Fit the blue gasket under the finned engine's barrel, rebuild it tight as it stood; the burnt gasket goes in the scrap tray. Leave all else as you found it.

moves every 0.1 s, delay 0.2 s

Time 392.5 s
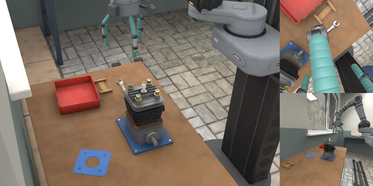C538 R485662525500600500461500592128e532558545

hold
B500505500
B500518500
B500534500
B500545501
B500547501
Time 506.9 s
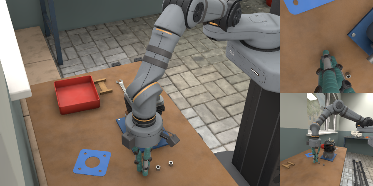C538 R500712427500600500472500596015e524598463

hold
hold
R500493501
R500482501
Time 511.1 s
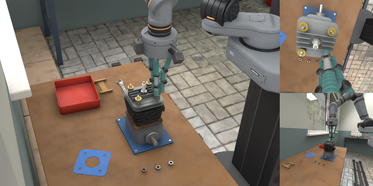C538 R510666467500600500503500600012e543561505

R500500500500447499500e498504504
R500500500500447499500
R500500501499447500500
R500500500500447500500
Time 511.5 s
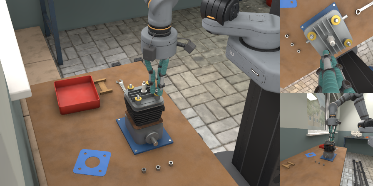C538 R510666467500600501430500571012e542563506

R500500500500446500500
R500500500500446500500
R500500500500447500500
R500500500501447500500
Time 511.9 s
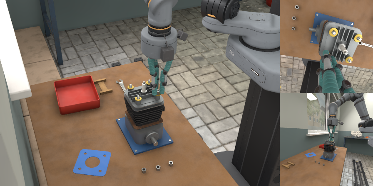C538 R510666467500600500400500498012e543562507

R500500500500446500500
R500500500500446500500
R500500500500447500500
R500500500500447500500
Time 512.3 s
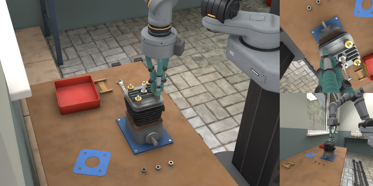C538 R511666467500600500433500426012e543562507

R500500500500450500500
R500500500500469500500
hold
hold
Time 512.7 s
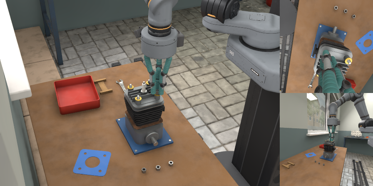C538 R511666467500600500502500400012e543562507

R500500500500500500500
hold
R500500500500500500510
R500500500500500500509
hold
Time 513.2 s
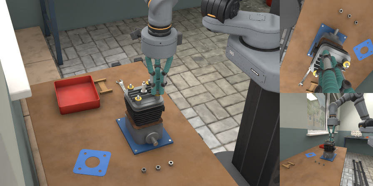C538 R511666467500600500505500400012e543562507

hold
R500500500500504500500
R500500500500522500500
R500500500500542500500
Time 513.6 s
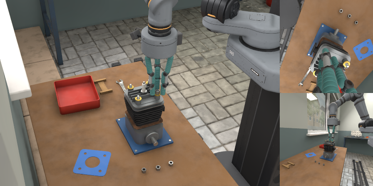C538 R511666467500600500504500400021e543562507

R500500500500551500500
R500500500500553500500
R500500500501553500500e500502501
R500500500501553500500
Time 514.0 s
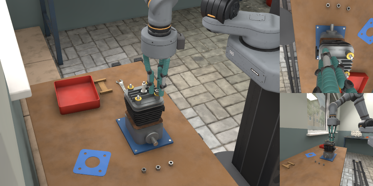C538 R510666467500600500437500422021e543562506

R500500501500553500500
R500500500500553500500
R500500500500553500500
R500500500500553501500
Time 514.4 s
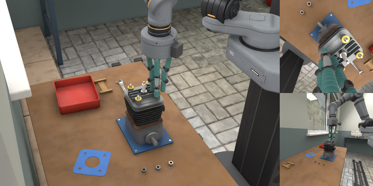C538 R510666467500600500402500482021e543563506

R500500500500553501500
R500500500500552500500
R500500500500552500500
R500500500500553500500
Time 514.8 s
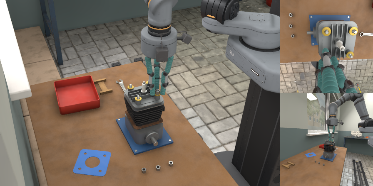C538 R510666467500600500419500559021e543562506

R500500500500553500500
R500500500500553501500
R500500500500553501500e500502502
R500500500500553500500
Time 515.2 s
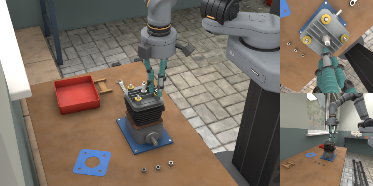C538 R510666467500600500486500599021e543561506

R500500501500553500500
R500500499500552500500
R500500499500552500500
R500500500500553500500
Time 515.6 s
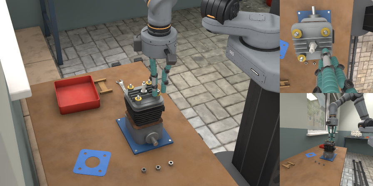C538 R510666467500600500562500579021e543562506

R500500501500553501500
R500500500501553501500
R500500499501553500500
R500500500500549500500
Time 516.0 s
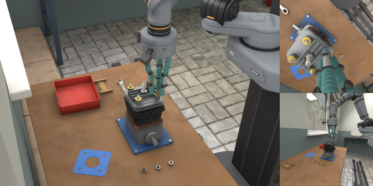C538 R510666467500600499599500510021e543561505

R500500500500530500500
R500500501500510500500
R500500500
R500500500500500500479
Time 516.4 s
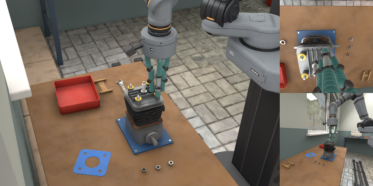C538 R510666467500600500589500454021e543560505

hold
hold
hold
R500500500
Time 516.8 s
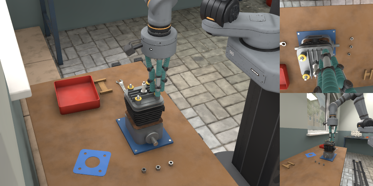C538 R510666467500600500589500454013e543560505

hold
R500500500500496500500
R500500500500477500500
R500500500500458500500
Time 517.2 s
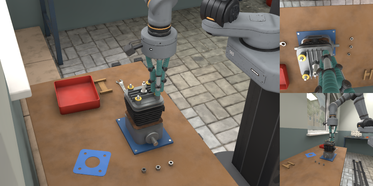C538 R510666467500600500589500455012e543560505

R500500500500449500500
R500500500500448500500
R500500500500447500500
R500500500500447500500
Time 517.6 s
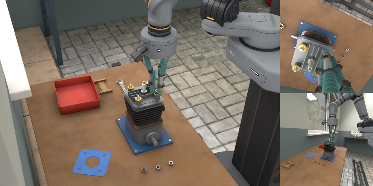C538 R510666467500600500599500516012e543561505

R500500500500447500500
R500500500500447499500
R500500500500447499500
R500500500500448500500
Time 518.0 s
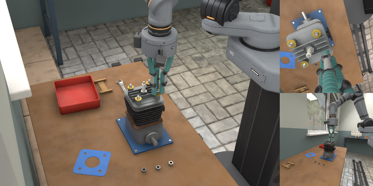C538 R510666467500600500557500582012e543561505

R500500500500448500500
R500500500500447499500
R500500500500447499500e499503504
R500500500500447500500
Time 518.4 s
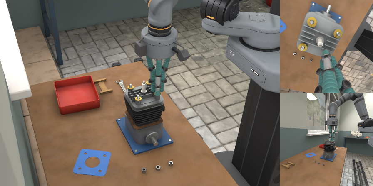C538 R510666467500600500480500598012e543561505

R500500501499447500500
R500500500500447499500
R500500500500447499500
R500500500500448500500
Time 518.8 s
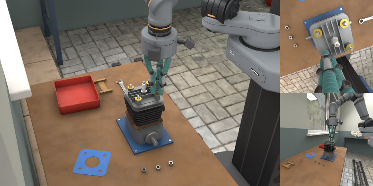C538 R510666467500600500415500553012e543562507

R500500500500448500500
R500500500500447500500
R500500500500447500500
R500500500500447500500
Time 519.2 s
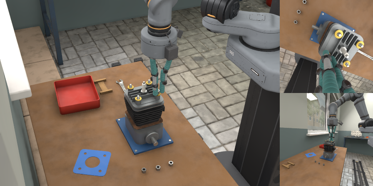C538 R510666467500600500403500477012e543562507

R500500500500447500500
R500500500500447500500
R500500500500447500500
R500500500500451500500
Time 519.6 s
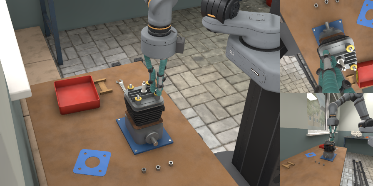C538 R510666467500600500450500413012e543562507

R500500500500470500500
R500500500500489500500
hold
hold
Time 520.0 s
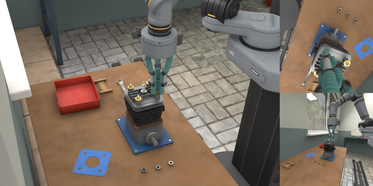C538 R511666467500600500505500400012e543562507

R500500500500500500510
R500500500500500500509
hold
hold
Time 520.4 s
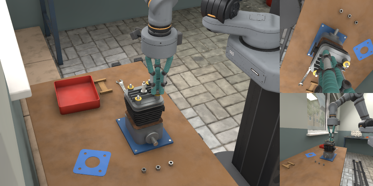C538 R511666467500600500506500400015e543562507

R500500500500504500500
R500500500500523500500
R500500500500542500500
R500500500500551500500e500502502
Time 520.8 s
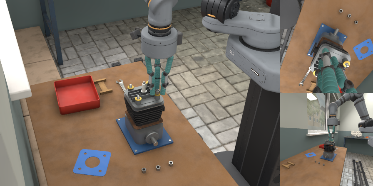C538 R510666467500600500498500400021e543562507

R500500500500553500500
R500500501500553500500
R500500500500553500500
R500500500500553500500
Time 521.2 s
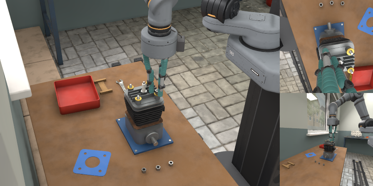C538 R511666467500600500429500429021e543563507

R500500500500553500500
R500500500500553500500
R500500500500553500500
R500500500501552500500
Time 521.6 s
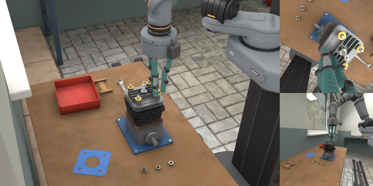C538 R511666467500600500400500502021e543562507

R500500500501552500500
R500500500500553501500
R500500500500553501500e501501503
R500500500500553500500
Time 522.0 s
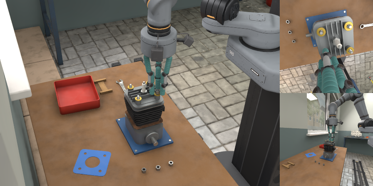C538 R510666467500600500432500573021e543562506

R500500500500553500500
R500500499500553500500
R500500500500553501500
R500499501500553501500
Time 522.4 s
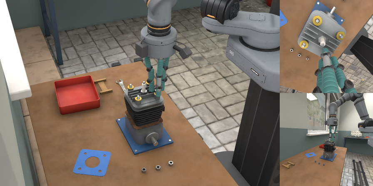C538 R510666467500600500506500600021e543562506

R500499500500552500500
R500500500500552500500
R500501500500553500500
R500500500500553501500
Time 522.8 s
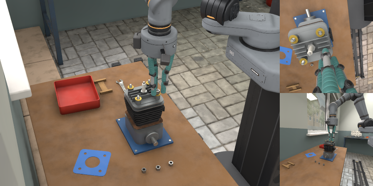C538 R510666467500600500576500565021e543561506

R500500500501553501500
R500500500501553500500
R500500500500549500500
R500500500500530500500
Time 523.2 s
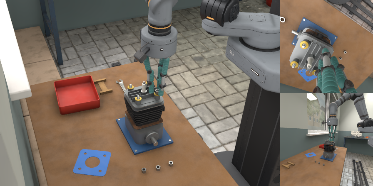C538 R510666467500600500599500490021e543560505

R500500500500510500500
Re499502503
R500500500500500500479
hold
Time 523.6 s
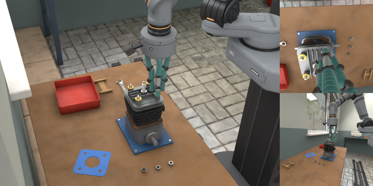C538 R510666467500600500589500454021e543561505

hold
hold
hold
hold
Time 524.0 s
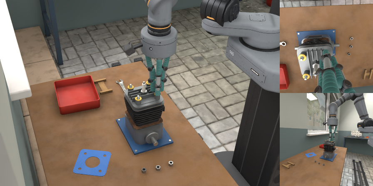C538 R510666467500600500589500454013e543561505

R500500500500496500500
R500500500500477500500
R500500500500458500500
R500500500500449500500
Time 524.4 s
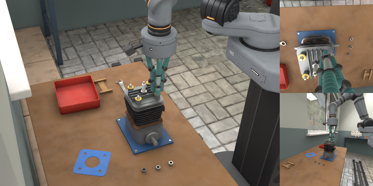C538 R510666467500600500592500461012e543561505

R500500500500447500500
R500500500500447500500
R500500500500448500500
R500500500500447500500
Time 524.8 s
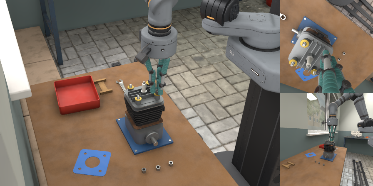C538 R510666467500600500593500536012e543561505

R500500500500447499500
R500500500500447499500
R500500500500447500500
R500500500500447500500
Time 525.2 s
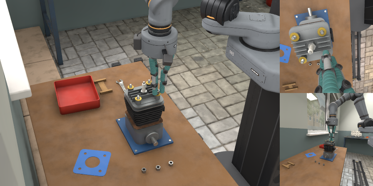C538 R510666467500600500539500592012e543561506

R500500500500448499500
R500500500500448499500
R500500500500447500500
R500500500500447500500
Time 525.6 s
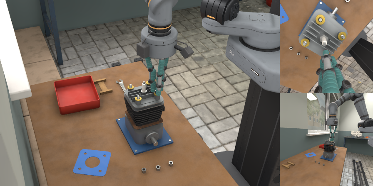C538 R510666467500600500461500592012e543562506

R500500500500447499500
R500500500500447499500
R500500500500447500500
R500500500500447500500
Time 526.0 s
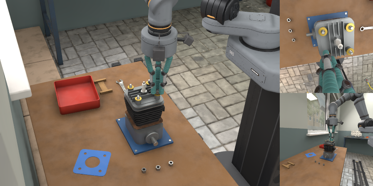C538 R510666467500600500407500535012e543562506

R500500500500447500500e500503503
R500500500500448500500
R500500500500448500500
R500500500500447500500
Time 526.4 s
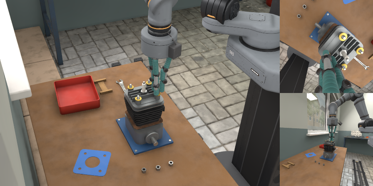C538 R511666467500600500410500457012e543563507

R500500500500447499500
R500500500500447499500
R500500500500451500500
R500500500500469500500
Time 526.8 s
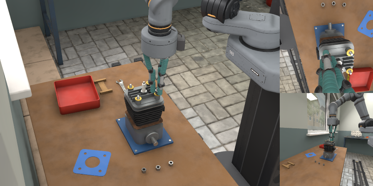C538 R510666467500600500468500405012e543563507

hold
hold
hold
R500500500500500500510
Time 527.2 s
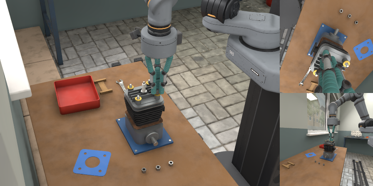C538 R511666467500600500505500400012e543563507

R500500500500500500509
hold
hold
hold
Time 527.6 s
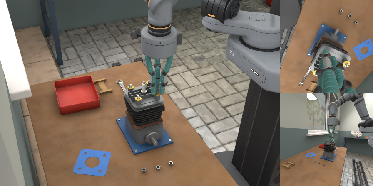C538 R511666467500600500505500400021e543563507

hold
R500500500500512500500
R500500500500533500500
R500500500500548501500
R500500500500553501500
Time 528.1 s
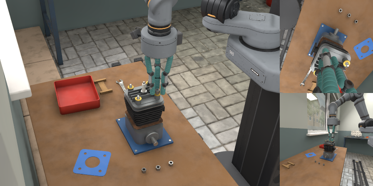C538 R510666467500600500491500400021e543563507

R500500500500553500500
R500500500500553500500
R500500500500553500500e500502502
R500500500500552500500
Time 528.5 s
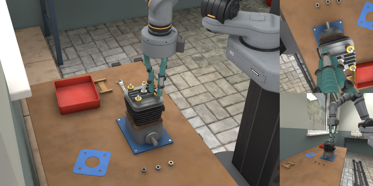C538 R510666467500600500422500437021e543562506

R500500501500553500500
R500500500500553500500
R500500499500553500500
R500500500500553500500
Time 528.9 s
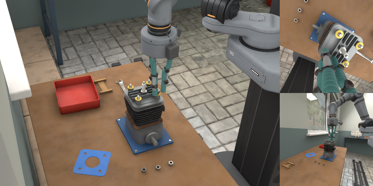C538 R511666467500600500401500512021e543562507

R500500500500552501500
R500500500500552501500
R500500500500553500500
R500500500500553500500
